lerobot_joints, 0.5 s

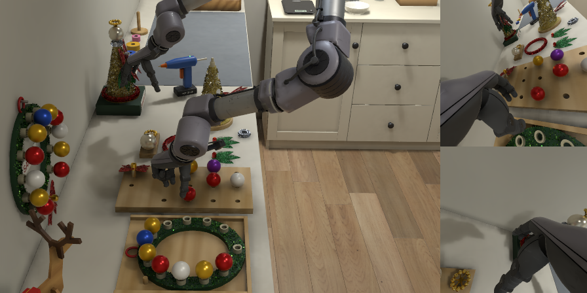R joints 54 -23 7 136 33 -134, 615 96 164, 0 0 -100, 100 0 0, 96, tips 15 -12 123, 26 105 124, 5 106 125, -16 106 122, -40 102 103. L joints -24 44 90 75 -38 -54, 307 467 99, 0 1 -100, -84 55 0, 48, tips 15 -16 124, 23 -78 125, 5 -78 125, -11 -41 64, -27 -38 57. Torso joints 788. Base. Camera -259 1549 935, 33 -80 -51, -92 -39 1
{"right_j1.pos": 53.8, "right_j2.pos": -23.4, "right_j3.pos": 7.0, "right_j4.pos": 135.9, "right_j5.pos": 33.2, "right_j6.pos": -133.9, "right_grip.pos": 100, "right_thumb_x.pos": 15.0, "right_thumb_y.pos": -12.0, "right_thumb_z.pos": 123.1, "right_index_x.pos": 25.9, "right_index_y.pos": 105.4, "right_index_z.pos": 124.4, "right_middle_x.pos": 5.0, "right_middle_y.pos": 106.3, "right_middle_z.pos": 125.3, "right_ring_x.pos": -16.1, "right_ring_y.pos": 106.2, "right_ring_z.pos": 121.7, "right_little_x.pos": -39.7, "right_little_y.pos": 102.0, "right_little_z.pos": 103.2, "left_j1.pos": -23.6, "left_j2.pos": 43.6, "left_j3.pos": 89.6, "left_j4.pos": 75.4, "left_j5.pos": -38.4, "left_j6.pos": -53.8, "left_grip.pos": 50, "left_thumb_x.pos": 14.8, "left_thumb_y.pos": -15.6, "left_thumb_z.pos": 124.0, "left_index_x.pos": 23.3, "left_index_y.pos": -78.3, "left_index_z.pos": 125.4, "left_middle_x.pos": 5.0, "left_middle_y.pos": -78.2, "left_middle_z.pos": 125.1, "left_ring_x.pos": -11.4, "left_ring_y.pos": -40.8, "left_ring_z.pos": 64.0, "left_little_x.pos": -27.2, "left_little_y.pos": -38.2, "left_little_z.pos": 57.3, "t1.pos": 787.9, "forward.pos": 0.0, "left.pos": 0.0, "turn_left.pos": 0.0}

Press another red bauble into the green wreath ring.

{"right_j1.pos": 53.7, "right_j2.pos": -23.4, "right_j3.pos": 7.1, "right_j4.pos": 136.0, "right_j5.pos": 33.2, "right_j6.pos": -133.9, "right_grip.pos": 100, "right_thumb_x.pos": 15.0, "right_thumb_y.pos": -12.0, "right_thumb_z.pos": 123.1, "right_index_x.pos": 25.9, "right_index_y.pos": 105.4, "right_index_z.pos": 124.4, "right_middle_x.pos": 5.0, "right_middle_y.pos": 106.3, "right_middle_z.pos": 125.3, "right_ring_x.pos": -16.1, "right_ring_y.pos": 106.2, "right_ring_z.pos": 121.8, "right_little_x.pos": -39.7, "right_little_y.pos": 102.0, "right_little_z.pos": 103.2, "left_j1.pos": -24.0, "left_j2.pos": 36.8, "left_j3.pos": 95.5, "left_j4.pos": 66.2, "left_j5.pos": -43.4, "left_j6.pos": -53.9, "left_grip.pos": 50, "left_thumb_x.pos": 14.9, "left_thumb_y.pos": -15.4, "left_thumb_z.pos": 124.0, "left_index_x.pos": 23.8, "left_index_y.pos": -78.4, "left_index_z.pos": 125.3, "left_middle_x.pos": 5.0, "left_middle_y.pos": -78.3, "left_middle_z.pos": 125.0, "left_ring_x.pos": -11.6, "left_ring_y.pos": -40.6, "left_ring_z.pos": 65.6, "left_little_x.pos": -27.3, "left_little_y.pos": -37.7, "left_little_z.pos": 59.8, "t1.pos": 787.9, "forward.pos": 0.0, "left.pos": 0.0, "turn_left.pos": 0.0}
